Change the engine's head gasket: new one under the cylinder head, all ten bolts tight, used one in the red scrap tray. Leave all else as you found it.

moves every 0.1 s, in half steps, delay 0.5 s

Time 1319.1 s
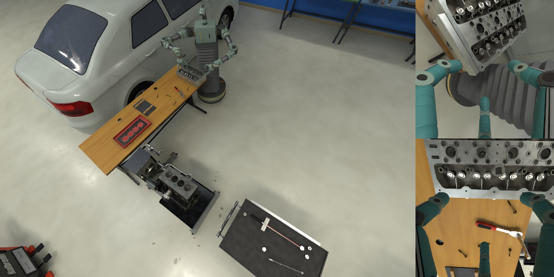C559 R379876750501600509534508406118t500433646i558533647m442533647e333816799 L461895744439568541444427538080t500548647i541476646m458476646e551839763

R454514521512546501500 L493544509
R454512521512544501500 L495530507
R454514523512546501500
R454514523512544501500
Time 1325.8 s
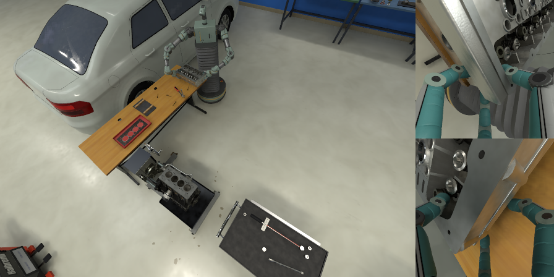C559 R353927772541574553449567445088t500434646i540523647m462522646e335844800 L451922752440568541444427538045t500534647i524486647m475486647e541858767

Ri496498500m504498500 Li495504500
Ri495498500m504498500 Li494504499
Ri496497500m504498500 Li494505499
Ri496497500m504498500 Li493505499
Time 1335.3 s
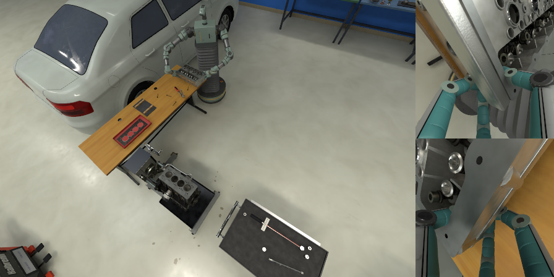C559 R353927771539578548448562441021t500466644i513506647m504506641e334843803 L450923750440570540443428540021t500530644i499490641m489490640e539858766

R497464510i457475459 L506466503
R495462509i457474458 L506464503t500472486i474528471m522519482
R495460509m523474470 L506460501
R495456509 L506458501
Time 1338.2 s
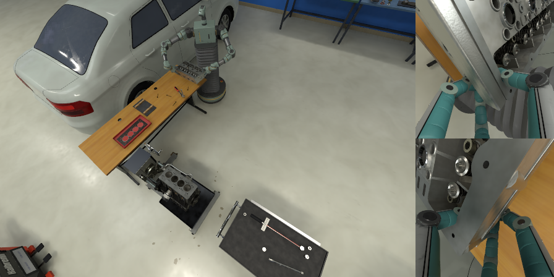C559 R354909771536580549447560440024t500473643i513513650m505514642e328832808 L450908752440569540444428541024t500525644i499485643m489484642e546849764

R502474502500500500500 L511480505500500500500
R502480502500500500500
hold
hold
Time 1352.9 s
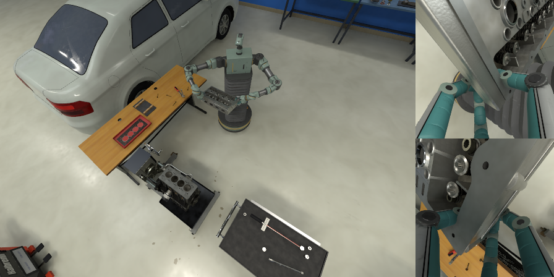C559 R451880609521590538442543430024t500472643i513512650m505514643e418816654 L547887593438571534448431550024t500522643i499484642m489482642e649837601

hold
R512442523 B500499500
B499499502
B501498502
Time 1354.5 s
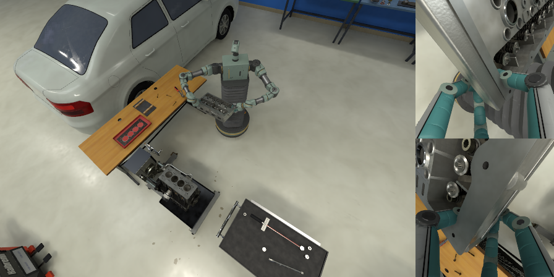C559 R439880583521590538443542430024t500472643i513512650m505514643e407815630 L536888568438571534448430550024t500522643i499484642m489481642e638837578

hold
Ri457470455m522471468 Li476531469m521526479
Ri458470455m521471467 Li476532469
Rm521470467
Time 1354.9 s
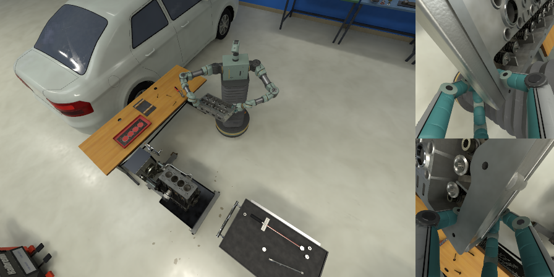C559 R439882585518591536442540429024t500472643i513512650m505514643e407816632 L536890570438571534449431551024t500521643i499484642m489480642e638838579

Li477532469m520526479
R505462506498500500500 L511474507498500500500
Ri459470455 L511474505i478532469m519526479
Rm520471467 L510474503
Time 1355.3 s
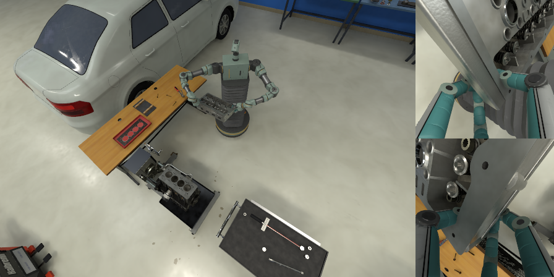C559 R439882584518591536442540429025t500472643i513512650m505514643e407816631 L536890569438571534448431550024t500522643i499484642m489480642e638838579

Rt500517493 Li479532469
Ri460470455 Lm518526479
Ri459470455 Lm519526479
R502454498m521471468 Li478531469m520526479
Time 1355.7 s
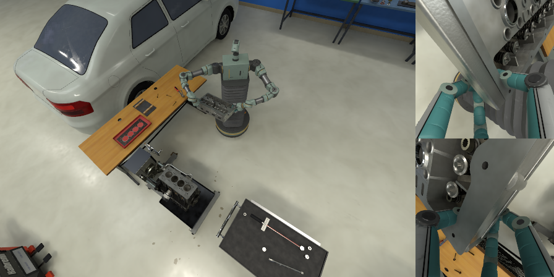C559 R439882585518592536442539429024t500472643i513512650m505514643e407816632 L536890570438571534448431551024t500522643i499484642m489481642e638838579

Ri458471455 Li477531469
R500458498 L510456497502498500500m521526479
R500460496506502495500i457471455 L508458495i476531469
R499462494507502493500m522471468 L507458493504498500500
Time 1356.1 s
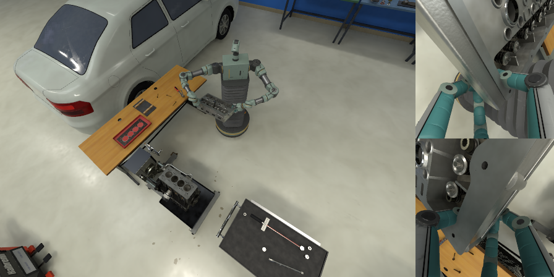C559 R439883585516592534441537428024t500472643i513512650m505514642e407816633 L536893570439571534449432552024t500521642i499484642m489481642e638839579

R499464494i458471455m521471468 L507458493504498500500m522526479
R499468494507500491500i457471455m522470468 L507458491506498499500
R499470494507500491500 L507458491506498499500i475531469
R497472492509502491500 L505458491506498497500
R497472492 L505458489506496497500
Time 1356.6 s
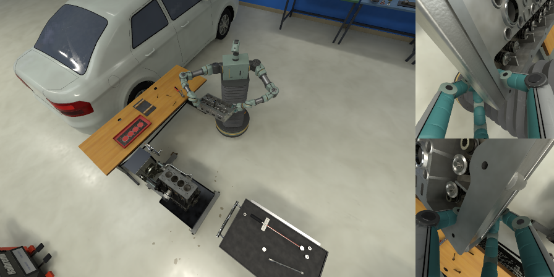C559 R439883585517592535441538429024t500472643i514512650m505514642e407817632 L536893570439572534448432552024t500521642i499484642m489481642e637839579

R497472492507502491500 L505458489506496497500
R497472494507500491500 L505458489506496499500
R497472494509502491500 L505458491506498499500
R497472494509502491500 L505458491506496499500
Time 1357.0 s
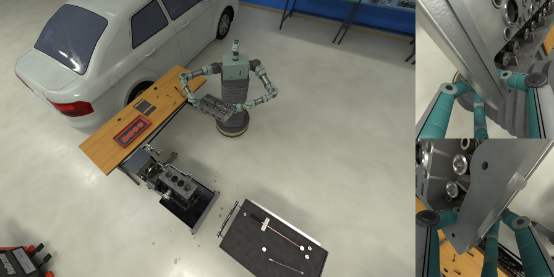C559 R439885585518591537442540429024t500472643i513512650m505514642e407817631 L535893570440571536448431550024t500521642i499484642m489480642e636840579

R497472494509502491500 L505458491506496499500
R497474494509500491500 L505458489506496499500
R497474492509500491500 L505456489508496499500
R497474492509500491500 L505456489
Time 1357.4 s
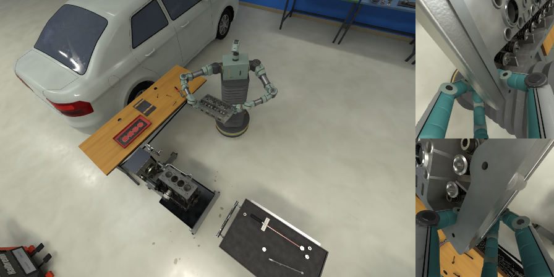C559 R438888584521590539443544431024t500472643i513512650m505514643e408818629 L535894569441572537446431548024t500521642i499484642m489480642e634839578

R497474492509502491500 L505456489508496499500
R499474494509502491500 L505456489
R500474496511502491500 L505456489508496501500
R498474496 L505456489506496501500
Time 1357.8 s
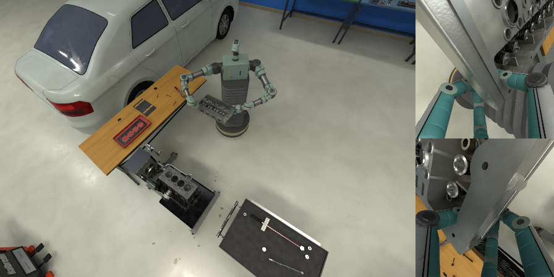C559 R438890584523588542443547432025t500472643i513512650m505514643e408819628 L534895568442572539445431546024t500522643i499484642m489480642e632839577

R498474496511500493500 L503456490508496501500
R497474494509500493500 L503456492
R498468496
hold
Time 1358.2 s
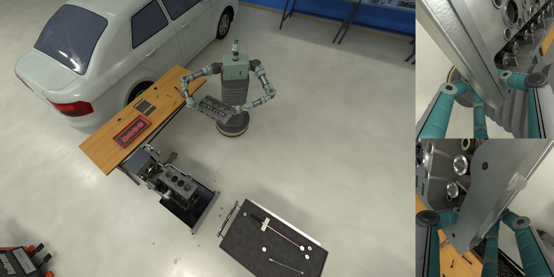C559 R437894583526586544445551434025t500472643i513513650m505514643e410821625 L534895567444572541443430544025t500522643i499484642m489480642e630839576

hold
hold
B502499500
B510496500
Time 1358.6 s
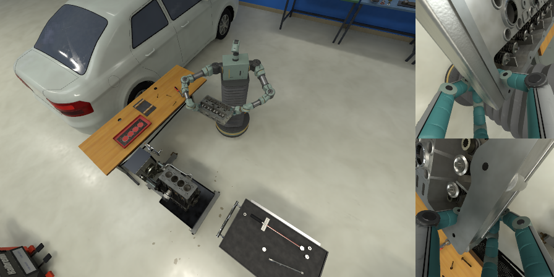C559 R437896582528584547445554435025t500472643i513513650m505514643e410822623 L533896566445571543442430542025t500522643i499484642m489480642e628839576

B521492501
B527490501
B525491501
B514494501
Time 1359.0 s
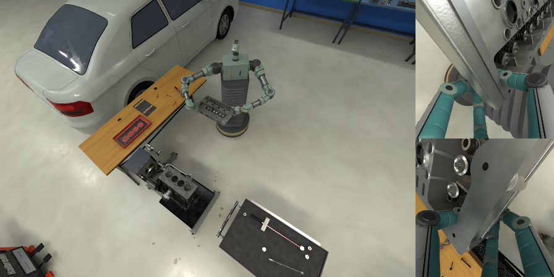C559 R436896582528584547446554436025t500472643i513513650m505514643e410822623 L533896566445571543442430542025t500522643i499484642m489480642e628839576

L510448501502496504500
B500500500
B501499500
B502499500
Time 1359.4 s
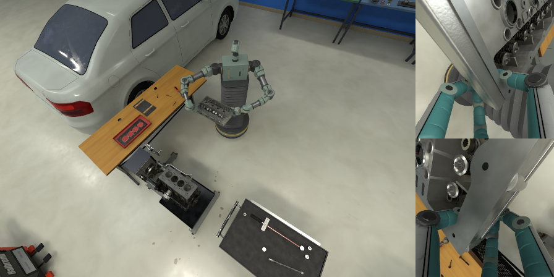C559 R434896575528584547446554436025t500472643i513513650m505514643e408823613 L530896559445572543442430542025t500522643i499484642m489480642e624840567

B504498500
B506498500
B508497500
B508497500
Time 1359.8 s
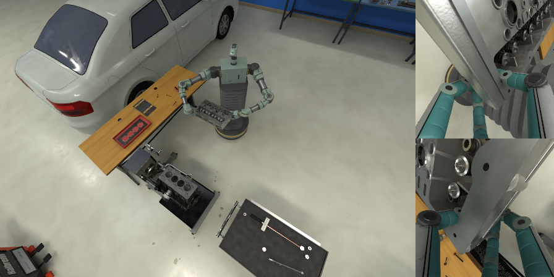C559 R432897570528584547446554436026t500473643i514514650m505516643e406822613 L528897554445572544442430541025t500522643i499483642m490480642e625839565

B508497500
B508497500
B509497500
B510497500
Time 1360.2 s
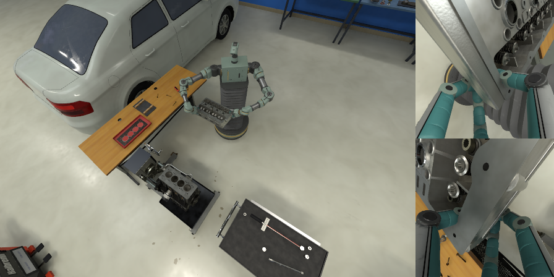C559 R432896570528584547446554436025t500473643i514514650m505515643e406823609 L529896554445572543441430541025t500522643i499484642m489480642e622839563

B510496501
B511496501
B511496501
B511496500
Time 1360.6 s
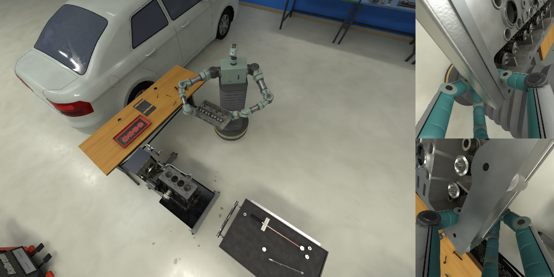C559 R431896567528584547446554435025t500473643i514514650m505515643e404822607 L527896551445572543442430542025t500522643i499484642m489480642e622839560

B511495500
B511495500
B511496500
B510496500
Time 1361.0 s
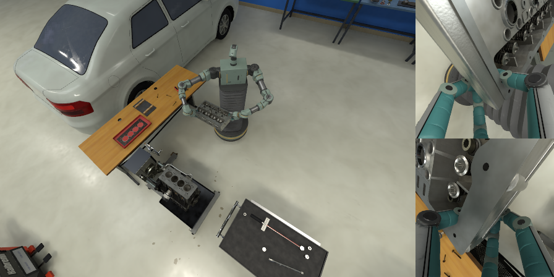C559 R430896563528584547446554436025t500473643i514514650m505515643e403822603 L526896547445572543441430541025t500522643i499484642m489480642e620839557

B510496501
B509496501
B509497501
B508497500
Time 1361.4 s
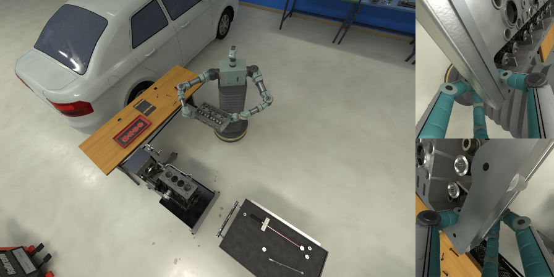C559 R428896558528584547446554435025t500473643i514514650m505515643e401822599 L524896543445572543442430541025t500522643i499484642m489480642e619839553

B508497500
B507497500
B506498500
B505499500
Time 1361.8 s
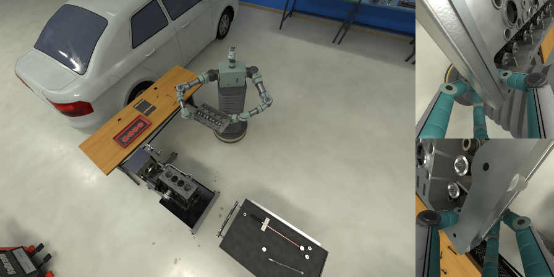C559 R426896554528584547446554435025t500473643i514514650m505515643e400822595 L523896538445572543441430541025t500522643i499484642m489480642e617839549

B504499500
B503499500
hold
hold
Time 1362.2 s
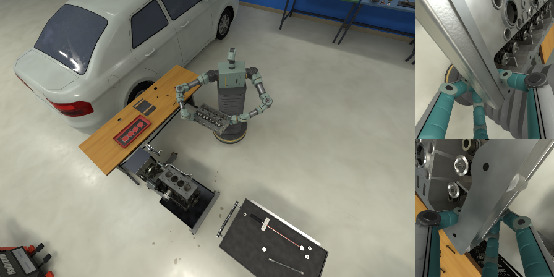C559 R425896551528584547446554435025t500473643i514514650m505515643e399822592 L522896536445572543441430541025t500522643i499484642m489480642e616839546

hold
B500499500
hold
B502499500
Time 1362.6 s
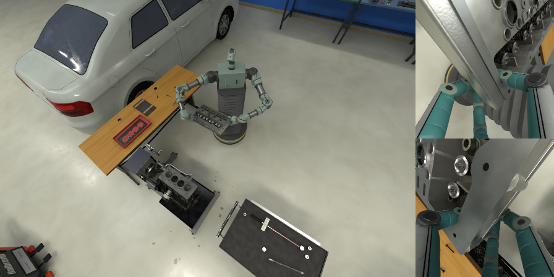C559 R425896549528584547446554435025t500473643i514514650m505515643e398822590 L521896534445572543441430541025t500522643i499484642m489480642e616839544

hold
B503499500
hold
B503499500
